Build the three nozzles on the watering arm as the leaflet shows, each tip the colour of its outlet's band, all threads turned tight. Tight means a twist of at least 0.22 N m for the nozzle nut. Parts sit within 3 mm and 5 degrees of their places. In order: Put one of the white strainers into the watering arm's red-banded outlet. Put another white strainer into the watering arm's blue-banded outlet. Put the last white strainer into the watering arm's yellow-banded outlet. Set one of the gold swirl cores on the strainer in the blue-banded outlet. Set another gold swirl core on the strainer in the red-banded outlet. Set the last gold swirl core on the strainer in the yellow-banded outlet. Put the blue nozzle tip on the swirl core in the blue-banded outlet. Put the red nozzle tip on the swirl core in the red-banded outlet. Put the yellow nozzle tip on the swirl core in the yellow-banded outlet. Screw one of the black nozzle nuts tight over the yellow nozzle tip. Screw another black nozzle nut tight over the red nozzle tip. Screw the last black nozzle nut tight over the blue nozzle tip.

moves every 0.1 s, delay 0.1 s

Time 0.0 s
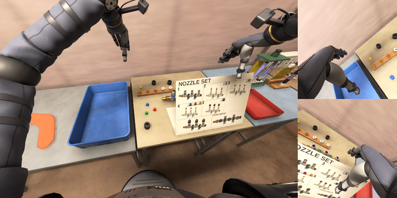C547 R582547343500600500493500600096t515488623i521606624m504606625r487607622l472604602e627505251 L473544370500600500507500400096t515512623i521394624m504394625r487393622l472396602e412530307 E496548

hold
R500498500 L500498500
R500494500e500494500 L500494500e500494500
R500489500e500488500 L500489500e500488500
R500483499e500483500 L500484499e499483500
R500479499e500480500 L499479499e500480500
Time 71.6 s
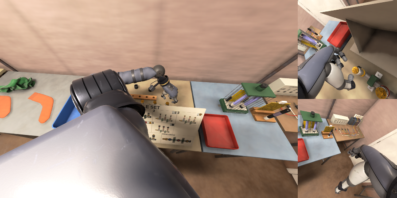C558 R638543221500600500583500556096t515488623i521606624m504606625r487607622l472604602e581502135 L534639341500600500415500552033t518485616i517418620m507455591r490459566l479461559e438594339 E557558

Lt500522503i506485502m499451524
Lt499510499i504494499m503466505
Lt498505499i502498499m503484500
Lm502492500
hold
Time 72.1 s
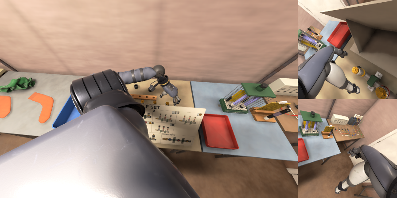C558 R638543221500600500583500556096t515488623i521606624m504606625r487607622l472604602e581502135 L534639341500600500415500552096t515512623i524398626m506395625r490459566l479461559e438594339 E557558

L499499500t500496501i500499500m500501500
L491500500500498500500t500484502i500508500m500510500
L480500501500495500500t500484501i500510500m500512500
L467500502500491500500t500487500i500510499m500512500
L456500502500488500500t500490500i500509500m500512500e456480478
L450501502500487500500t500486500i500511500m500512500e453483466
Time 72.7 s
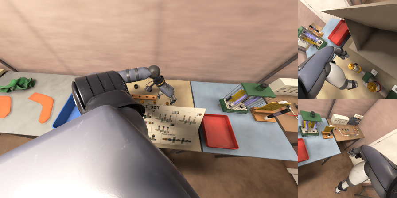C558 R638543221500600500583500556096t515488623i521606624m504606625r487607622l472604602e581502135 L523639341500600500410500543071t515494624i523410625m506407625r490459566l479461559e423587333 E557558

L448501501499486500500t500485500i500511500m500512500e456488456
L447501502500485501500t500489500i500510500m500512500
L447501503500485501500t500491500i500512500m500512500e467495443
L447501503500486501500t500502500i500505500m500505500e479509432
L446501503500486501500t500496499i500503499m500502499r500500499l500500499e491518426
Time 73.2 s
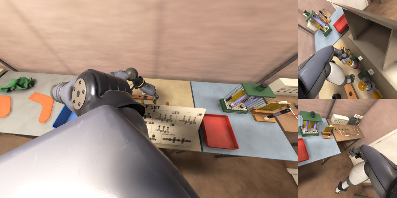C558 R638543221500600500583500556096t515488623i521606624m504606625r487607622l472604602e581502135 L498639342501600500402501520037t515478625i524426626m506425626r490459566l479461559e407583312 E557558

L446504502500485501500t500497500i500504500m500505500r500501500l500500501e503522428
L447507502500485500500t500497500i500503500m500502500l500501500e513524434
L450513502500486500500t500501500i500501500r500500501l500500501e518522444
L452519501499486500500t500499500i500501500m500501500e514512458
L454526502499486501500t501494499i500503499m500504499r500499498l500500499e509503469
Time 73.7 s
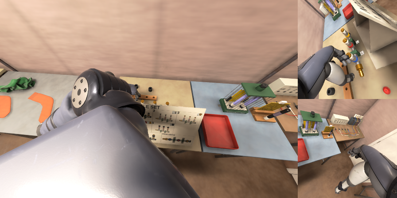C557 R638543221500600500583500556096t515488623i521606624m504606625r487607622l472604602e581502136 L469642344501600501400501493030t515475624i524431625m506430625r490460566l479461560e409594276 E557558

L455529502499485501500t501500500i500501500m501500500r499500500l500500499
L459531502500486500500t500496500i500502500m500502500r500500499
L463531501500487500500t500501500i500499500m500500501r500500501l500500501
L474528501500489501500t499501500i501500500m500501500
L485524501500492501500i500499500e504504496
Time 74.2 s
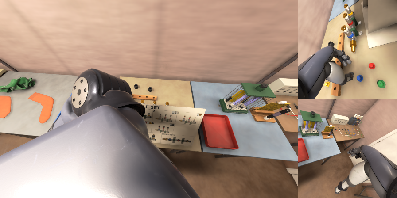C558 R638544221500600500583500556096t515488623i521606624m504606625r487607622l472604602e581502135 L446657345501600500405501467024t515472624i524433625m506432625r490460565l478461559e413596263 E557558

L494516501500496500500e500501499
L498506500500498500500e499499499
hold
Li500501500
hold
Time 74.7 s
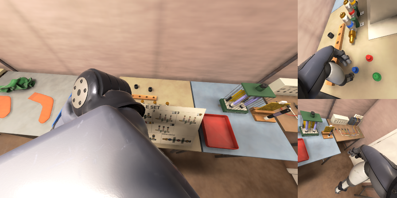C558 R638543221500600500583500556096t515488623i521606624m504606625r487607622l472604602e581502135 L442664345500600500409500460026t515474624i524432625m506433625r490460566l478461560e414596262 E557558

Le491490503
Le479477509
L500500501e472468514
Le473466517
Le477467519
